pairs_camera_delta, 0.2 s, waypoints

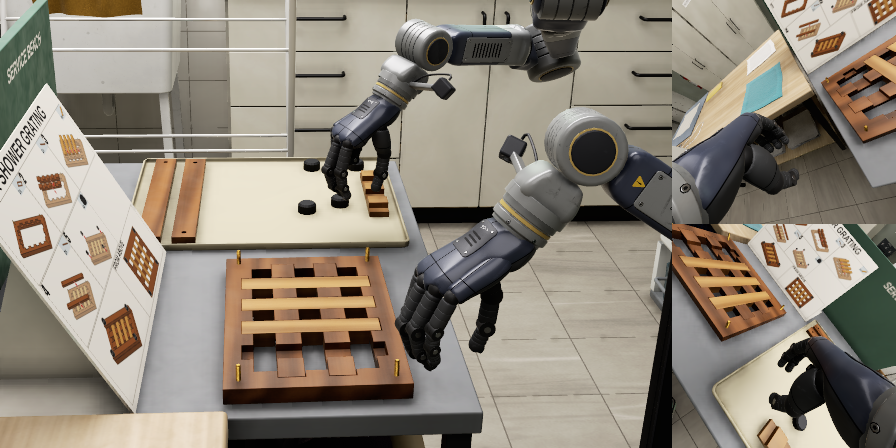R 37 -58 1573, -2 91 41, -88 18 -44, 41, tips 15 19 125, 24 75 125, 6 75 125, -10 40 66, -21 39 60. L 114 119 1018, -2 91 41, 98 -8 21, 41, tips 15 -19 124, 21 -75 125, 4 -75 125, -12 -75 122, -27 -78 109. Base. Camera 1545, 2 -91 -41

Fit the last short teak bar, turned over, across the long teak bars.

R: position x=+6 y=-7 z=+14 rotation rx=-0.1 ry=+4.6 rz=+2.0 grip=-1 thumb thumb_x=+0 thumb_y=+0 thumb_z=+0 index index_x=+1 index_y=+0 index_z=+0 middle middle_x=+0 middle_y=+0 middle_z=+0 ring ring_x=+0 ring_y=+0 ring_z=+0 little little_x=+0 little_y=+0 little_z=+0 | L: position x=+0 y=+0 z=-1 rotation rx=+0.0 ry=+0.0 rz=+0.1 grip=+1 thumb thumb_x=+0 thumb_y=+0 thumb_z=+0 index index_x=+0 index_y=+0 index_z=+0 middle middle_x=+0 middle_y=+0 middle_z=+0 ring ring_x=+0 ring_y=+0 ring_z=+0 little little_x=+0 little_y=+0 little_z=+0 | base forward=+0 left=+0 turn_left=+0.0
